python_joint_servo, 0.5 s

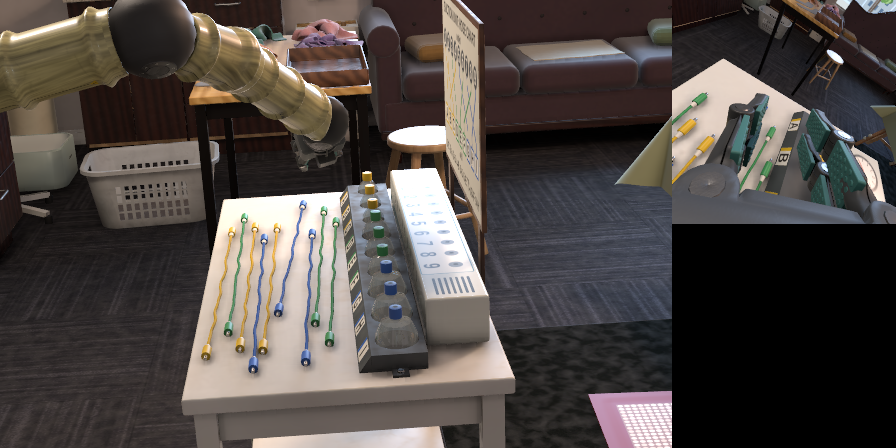R joints 107 24 49 82 18 -27 68, 905 70 955, 20 86 -47, 98 -12 18, 44. Torso joints 621. Base. Camera 303 -1841 1515, 30 90 -33, 94 -33 -6
arm.servo_j([1.870, 0.424, 0.858, 1.435, 0.310, -0.472, 1.186])
arm.gripper.move(0.044)
torso.move(0.621)
base.move(0.000, 0.000, 0.000)

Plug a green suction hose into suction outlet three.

arm.servo_j([1.607, 0.517, 1.104, 1.451, 0.459, -0.246, 1.088])
